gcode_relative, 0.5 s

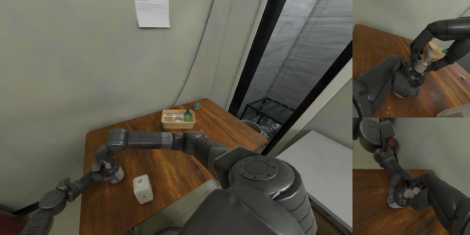R 501 -24 134, 0 0 -100, 84 55 0, 20, tips 14 30 124, 21 67 126, 4 63 125, -13 59 122, -28 61 109. L 500 -27 75, -34 -84 -42, -93 37 0, 62, tips 15 -7 124, 21 -84 125, 4 -85 125, -13 -87 122, -28 -82 110. Base. Head -42 38. Camera 68 -58 673, 57 -53 -63, -67 -74 2

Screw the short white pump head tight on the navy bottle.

T1 G91 G1 X-0.2 Y2.5 Z-0.2 A0.0 B-0.3 C-49.1 S5.5
T1 M100 (thumb) 0.1 2.5 -0.7
T1 M100 (index) 0.4 0.2 0.1
T2 G91 G1 X0.0 Y0.3 Z0.0 A0.0 B0.0 C0.0 S47.4
